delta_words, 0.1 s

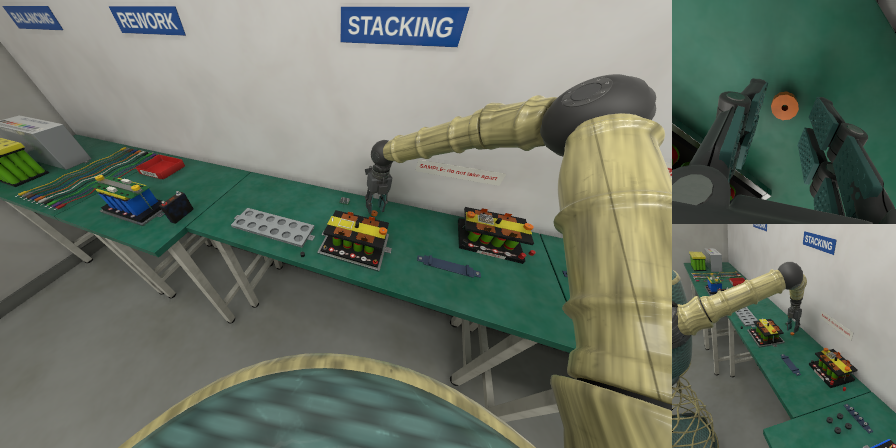R 162 591 712, 0 100 1, 98 0 18, 40. Camera 644, 0 70 71, 100 0 0

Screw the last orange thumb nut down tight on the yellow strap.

R down 17 tipaway 0
